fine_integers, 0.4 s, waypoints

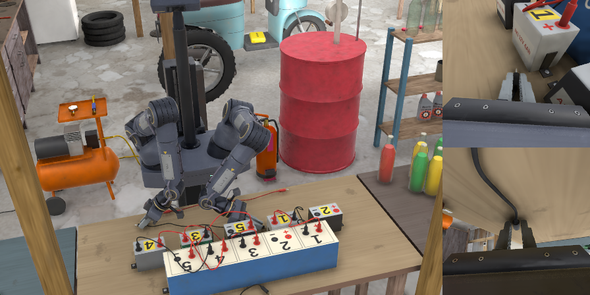R 306 -259 16, -21 -60 -77, 94 -33 0, 16. L 443 175 17, 34 80 -49, 92 -39 1, 11. Base. Camera 1856 -227 1282, -83 16 -53, 22 97 -5
30614,-25935,1611,21498,15194,-7793,1640,44318,17525,1676,-19302,-12899,-11280,1127,0,0,0

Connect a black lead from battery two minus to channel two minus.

30898,-25549,2824,21626,15098,-7672,14,44267,17365,2504,-19359,-12934,-11220,0,-12,-12,-2
